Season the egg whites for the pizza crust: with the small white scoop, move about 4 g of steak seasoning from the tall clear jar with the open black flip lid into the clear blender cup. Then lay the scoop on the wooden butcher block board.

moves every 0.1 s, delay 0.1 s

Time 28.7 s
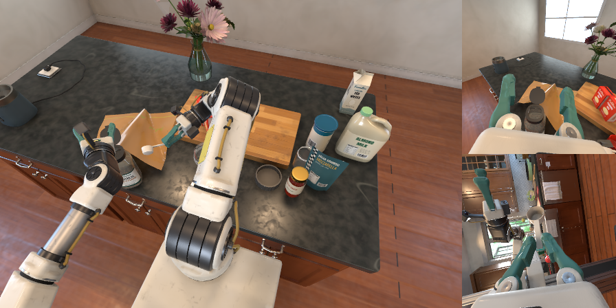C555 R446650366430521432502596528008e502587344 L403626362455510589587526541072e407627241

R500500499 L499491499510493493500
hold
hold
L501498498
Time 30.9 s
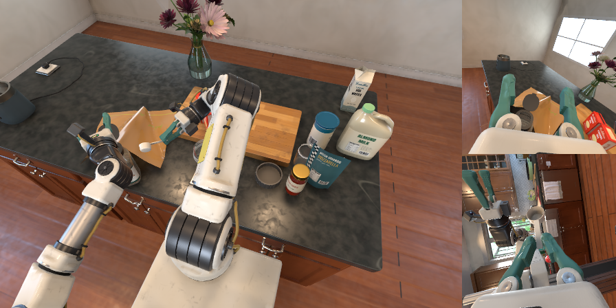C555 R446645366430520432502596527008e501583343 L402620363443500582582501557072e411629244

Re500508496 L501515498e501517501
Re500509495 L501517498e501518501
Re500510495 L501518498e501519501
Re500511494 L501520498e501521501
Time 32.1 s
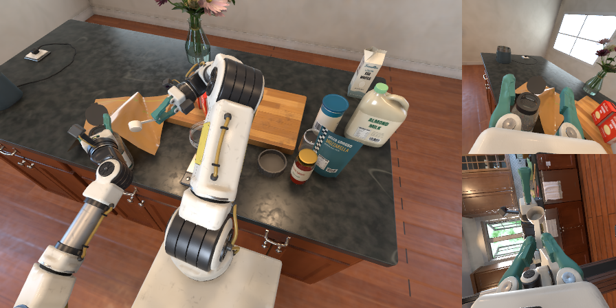C555 R446620366430521432502596527008e501569335 L402621363443500582582501557072e411630244

Re499515494 L501522499e501522501
Re499516494 L501521498e501522501
Re499516494 L501522498e501523501
Re499516495 L501521498e501522501
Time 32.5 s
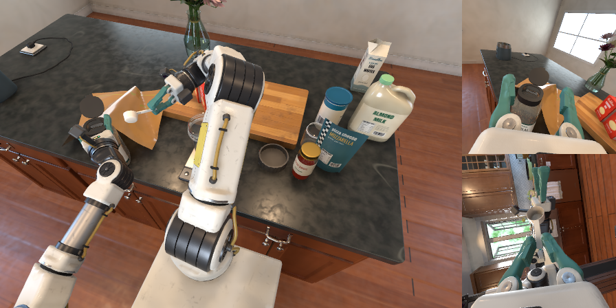C555 R446611366430521432502596527008e500566332 L402622363443500582582501557072e411630244

Re499516495 L501520499e501521501
Re498517495 L501520499e501521501
Re498518495 L501519498e501521501
Re498518496 L500518498e500521501
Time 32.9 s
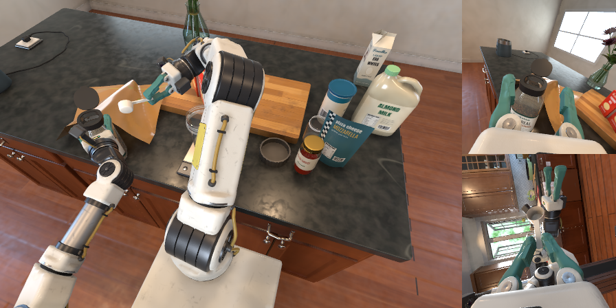C555 R446602366430521432502596527008e500562329 L402622363443500582582501557072e411630244

Re499518496 L500516498e500520501
Re499516497 L501515499e501518501
Re499514498 L501513499e501516501
Re499512499 L501512499e501513501
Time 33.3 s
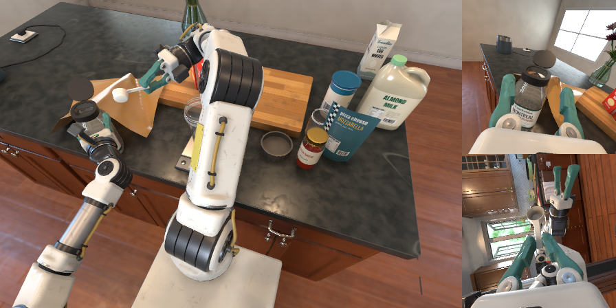C555 R446593366430521432502596527008e499560326 L402620363443500582582501557072e411629244

Re499511499 L501511498e501512501
L501509498e501510501
R500500498 L500507498e501508501
L500505498e501506501
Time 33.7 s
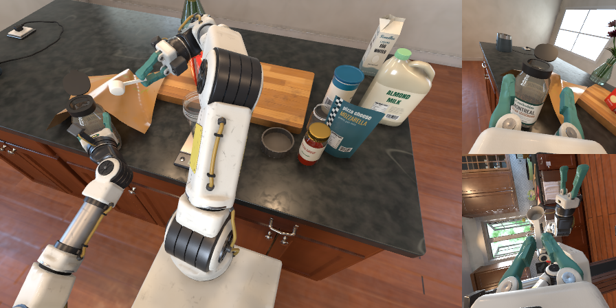C555 R446588366430520432502596527008e499559325 L402620363443500582582501557072e411629245

R501500498 L500503499
L501501499
hold
hold
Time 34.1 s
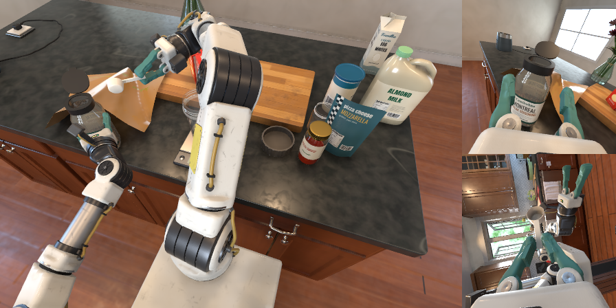C555 R446587366430520432502596527008e498559325 L401620363443500582582501557072e411629245

hold
L496500504
L491500512
L486500519501499499500
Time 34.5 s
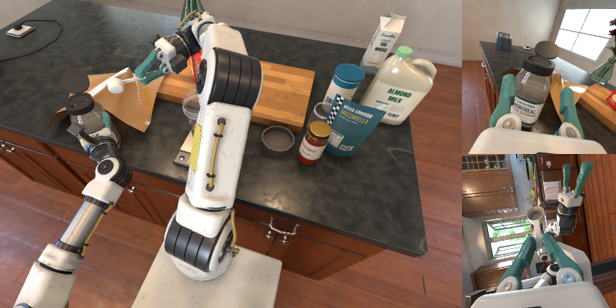C555 R446587366430520432502596527008e498559325 L400621365443500582582500557072e412629245

L484499522
L485499520
L488499516
L491499513
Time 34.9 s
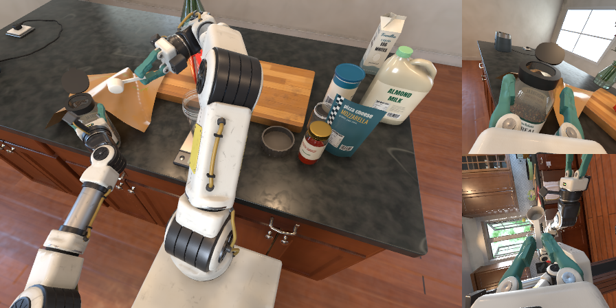C555 R446587366430520432502596527008e498559325 L394621373442500582582499558072e418625252

L492499511
L493498509
L494499507500500500460
L497499504500500500460
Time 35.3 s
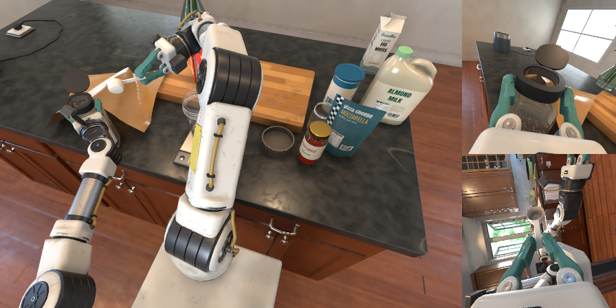C555 R446587366430520432502596527008e498559325 L390621379442500582582499558072e425621257

L500499501500500500460
hold
hold
L501500498500500500490
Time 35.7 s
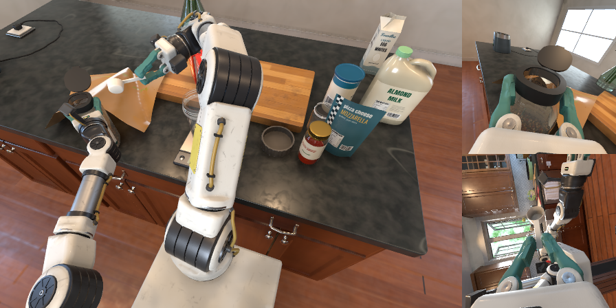C555 R446587366430520432501596527008e498559325 L390621380442500582582500558070e428619259

L501500498500500500490
L501500498500500500490
hold
hold
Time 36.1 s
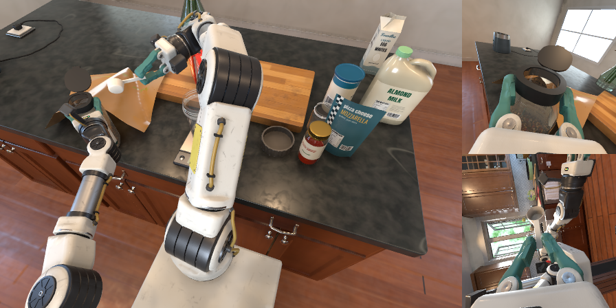C555 R446587366430520432501596527008e498559325 L390621380442500582582500558070e428619259

hold
L501499499
hold
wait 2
L503491495
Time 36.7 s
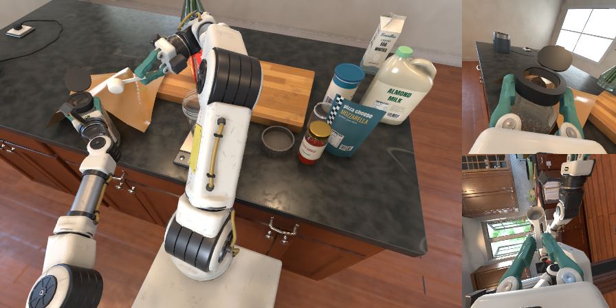C555 R446587366430520432501596527008e498559325 L390621380442500582582500558070e428619259

L506483490500500500500
L506474483498500504500
L504470476496501509500
L502467466491503516500
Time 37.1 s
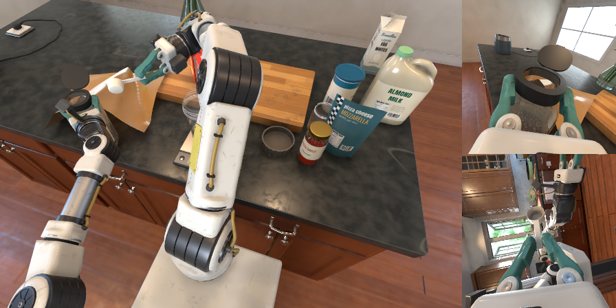C555 R446587366430520432501596527008e499559325 L392615375442501582581504558070e422619255

L500468458487505522500e456493462
L499471455485506527500e459489461
L500477459485505528500
L501482463485505528500
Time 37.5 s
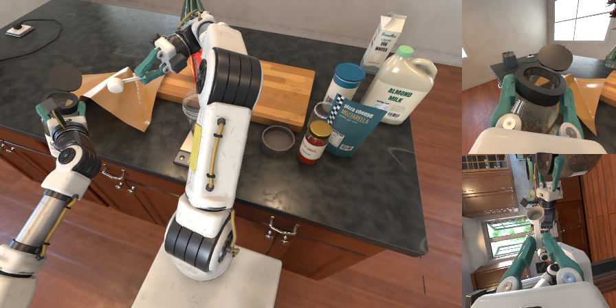C555 R446587366430520432502596527008e499559325 L392604360447500585578539548070e405616241

L502488467485504528500
L501491470485504528500
L501493473485504527500
L501494476486503526500
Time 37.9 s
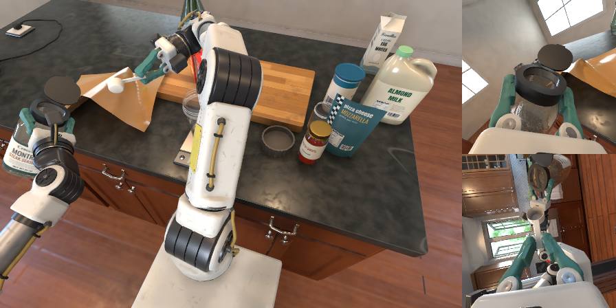C555 R446587366430520432501596527008e499559325 L393600347452499588558574532070e396607227

L501494480487502525500
L501494486488502523500
L500494490488502522500
L500494494489501521500
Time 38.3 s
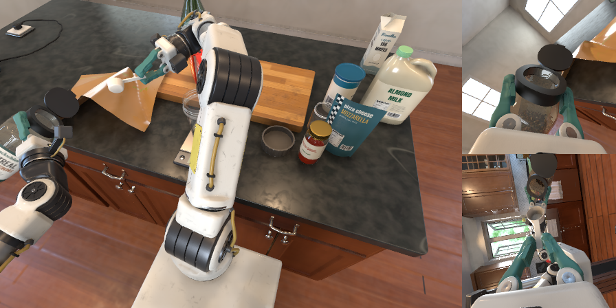C555 R446587366430520432501596527008e499559325 L393599341455500589535592518070e393597219

L500495496490500520500
L501495498491500518500
L501495498492500516500
L501496498494500514500
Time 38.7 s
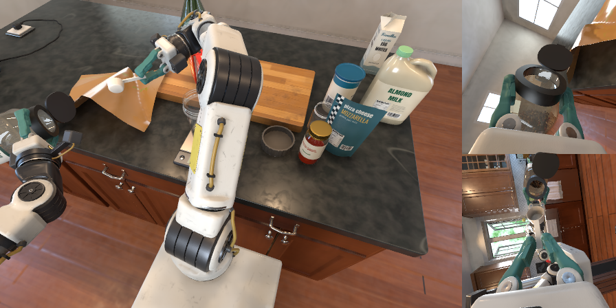C555 R446587366430520432501596527008e499559325 L393597339456501590507600503070e395588217

L501497498495500512500
L501497499495500511500
L501496499495500511500
L501496498495500511500
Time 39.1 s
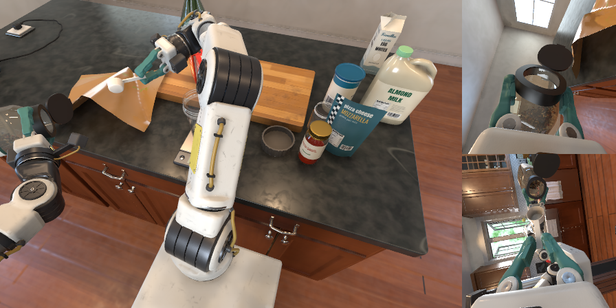C555 R446587366430520432502596527008e499559325 L393596339456500590492600496070e397584217

L501496498495500511500
L501496498495500511500
L501497499495500511500e503495501
L501497499495499510500
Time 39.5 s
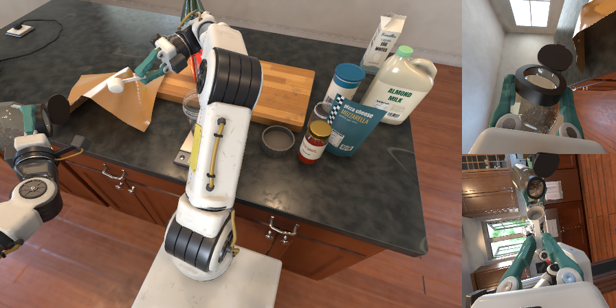C555 R446587366430520432502596527008e499559325 L393596339456500590478597489070e399580217

L501497499496499508500
L501497498498500506500
L501498498499500502500
L501499498502500496500
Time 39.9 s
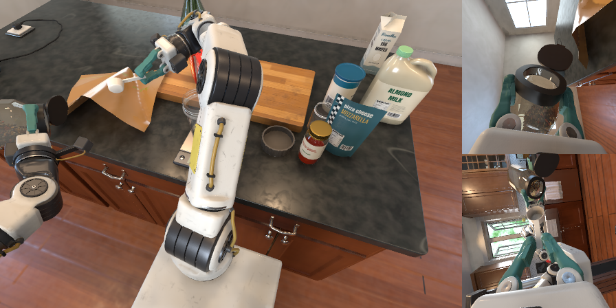C555 R446587366430520432501596527008e499559325 L393595339455500590470594485070e400578218

L501500498506500490500
L500501498508500486500
L500502498509500484500
L501501498509501485500
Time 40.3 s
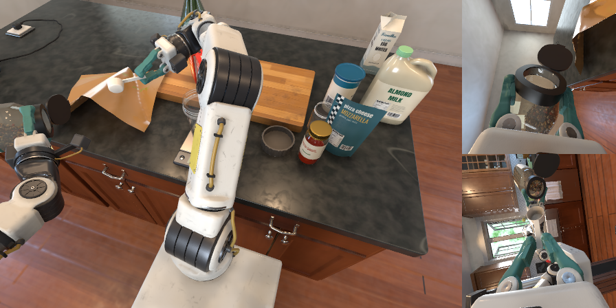C555 R446587366430520432502596527008e499559325 L392596339455500589487599493070e398581217

L501501498507500487500
L500499498504500493500
hold
hold
